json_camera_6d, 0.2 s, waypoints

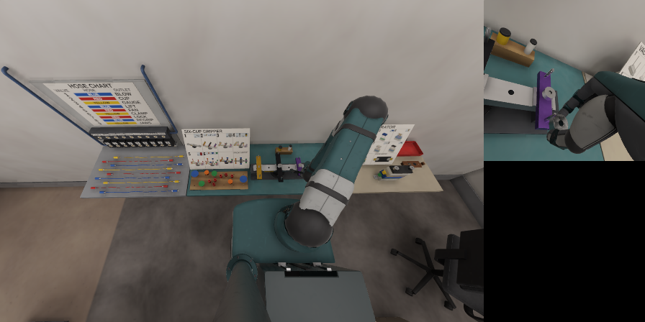R 370 72 981, 0 47 88, 53 -75 40, 11, tips 15 28 124, 15 64 126, 7 45 67. Head 0 62. Camera 1037, 0 -47 -88
{"arm": {"position": [0.370, 0.072, 0.981], "rotation": [-0.850, -0.463, 0.251, 0.527, -0.750, 0.400], "gripper": 0.011, "thumb": [0.015, 0.028, 0.124], "index": [0.015, 0.064, 0.126], "middle": [0.007, 0.045, 0.067]}, "head": [0.001, 1.083]}

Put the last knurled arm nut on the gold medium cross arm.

{"arm": {"position": [0.314, 0.057, 0.977], "rotation": [-0.912, -0.361, 0.197, 0.411, -0.804, 0.429], "gripper": 0.000, "thumb": [0.015, 0.033, 0.123], "index": [0.016, 0.059, 0.124], "middle": [0.007, 0.045, 0.067]}, "head": [0.001, 1.082]}
